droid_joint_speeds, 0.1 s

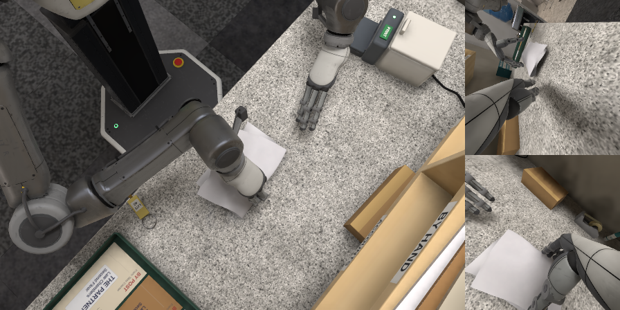R joints 39 38 -61 119 34 -92 72, 524 -105 66, -31 -3 -95, 95 6 -31, 104, tips 9 -10 133, 25 111 135, 6 113 135, -11 113 131. L joints 58 65 -104 110 -2 -13 28, 562 204 37, 48 7 -87, -3 100 6, 38, tips 31 -105 101, 28 -152 108, 5 -165 110, -19 -157 105. Torso joints 851. Camera 623 -233 953, -15 17 -97, 75 66 -1

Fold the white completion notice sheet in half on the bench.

[-0.03, -0.03, -0.03, -0.11, -0.05, 0.09, -0.04, 0.00, 0.000, 0.000, 0.000, 0.000, 0.000, 0.000, 0.000, 0.000, 0.000, 0.000, 0.000, 0.000, 0.00, 0.00, 0.00, 0.00, 0.00, 0.00, 0.00, 0.63, 0.000, 0.000, 0.000, 0.000, 0.000, 0.000, 0.000, 0.000, 0.000, 0.000, 0.000, 0.000, 0.000]
